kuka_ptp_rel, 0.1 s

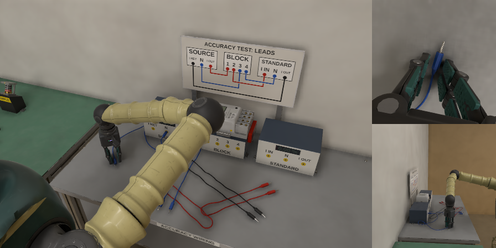R joints 102 14 70 106 -82 -71 -134, 623 136 20, -1 0 -100, -67 74 1, 27. Torso joints 641. Base. Camera -143 -604 975, 71 35 -61, 42 -91 -4

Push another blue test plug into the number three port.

PTP_REL {A1 -0.06, A2 -0.03, A3 -0.06, A4 -0.07, A5 -0.03, A6 0.05, A7 -0.04}
